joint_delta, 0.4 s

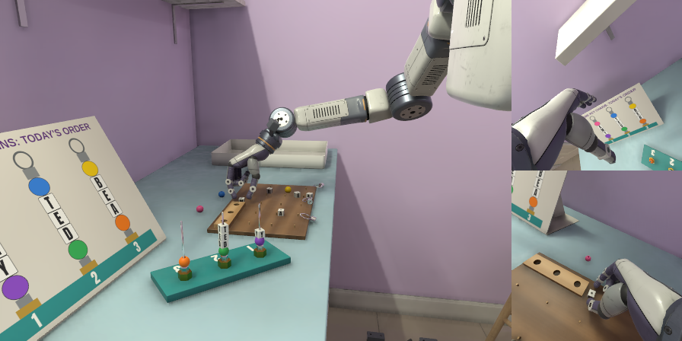R joints 8 52 -16 81 78 -44 -7, 530 -397 33, -2 34 -94, 100 8 1, 13, tips 15 27 124, 15 66 125, 6 43 74, -10 40 66, -21 39 59. L joints 101 10 -71 77 62 -97 61, 625 -19 495, 0 0 -100, -100 0 0, 96, tips 15 12 123, 21 -106 124, 4 -106 125, -13 -107 122, -28 -104 102. Torso joints 790. Camera 281 565 364, 21 -94 -26, -98 -21 -2

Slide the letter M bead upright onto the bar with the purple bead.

R501491495492496506495491t499507500i500493500m500500500r500500500l500500500
